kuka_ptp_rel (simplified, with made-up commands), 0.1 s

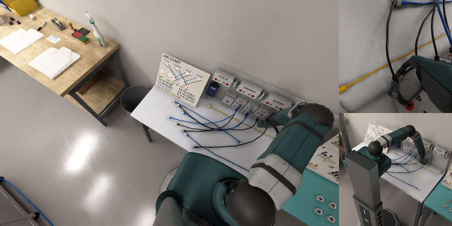R joints 16 80 74 6 -125, 648 -205 905, 45 -64 -62, -2 69 -72, 2, tips 18 35 106, 18 59 107, 7 45 62. Torso joints 915. Base. Camera -6 204 1846, 38 22 -90, 50 -86 0

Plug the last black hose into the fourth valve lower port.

PTP_REL {A1 -0.02, A2 0.18, A3 -0.62, A4 0.47, A5 0.02}
GRIP(0.0)
